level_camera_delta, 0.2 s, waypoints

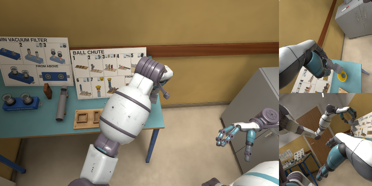R 455 804 283, -45 32 -83, -87 -37 33, 119, tips 21 -14 152, 30 130 154, 6 130 154. L 116 709 549, -17 97 17, -68 1 -73, 41, tips 22 -26 153, 30 -86 155, 6 -87 154. Base. Camera 1803, 4 81 58, 100 -5 0

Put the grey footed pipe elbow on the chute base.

R500499500499500500500t500500500i500500500m500500500 L500498501500500500485t501484497i500510498m500505499 B502505498
